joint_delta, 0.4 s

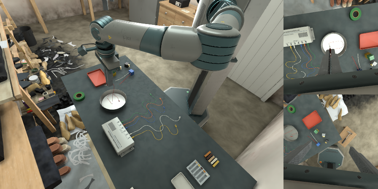R joints 115 -4 -97 56 -65 98 -120, 655 95 1202, 0 0 -100, 0 -100 0, 128. L joints 114 67 -119 97 99 -79 66, 585 491 992, 5 -4 -100, 63 -77 7, 5. Torso joints 710. Camera 419 971 1476, 1 -66 -75, -100 -8 5

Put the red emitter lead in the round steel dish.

R499500500500500499500500 L433455460545456569590495 T501
